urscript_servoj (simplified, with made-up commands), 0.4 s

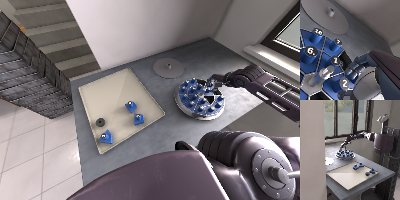R joints 107 113 -113 121 60 -55 34, 337 -465 76, 0 -2 -100, 95 -30 0, 31, tips 12 18 104, 20 61 105, 5 61 105, -8 34 55, -18 33 50. Torso joints 621. Base. Head -20 57. Camera 115 -27 509, 51 -18 -84, -34 -94 0
servoj([1.8641, 1.9759, -1.9738, 2.1096, 1.0470, -0.9588, 0.5873])
rq_move(158)
set_thumb([0.012, 0.018, 0.104])
set_index([0.020, 0.061, 0.105])
set_middle([0.005, 0.061, 0.105])
set_ring([-0.008, 0.034, 0.055])
set_little([-0.018, 0.033, 0.050])
set_torso([0.621])
set_base([0.000, 0.000, 0.0000])
set_head([-0.3497, 1.0016])

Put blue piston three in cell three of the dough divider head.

servoj([1.9004, 1.9288, -1.7740, 2.2964, 1.2245, -1.1765, 0.5469])
set_thumb([0.012, 0.017, 0.104])
set_middle([0.006, 0.060, 0.105])
set_ring([-0.008, 0.034, 0.056])
set_little([-0.017, 0.033, 0.049])
set_torso([0.620])
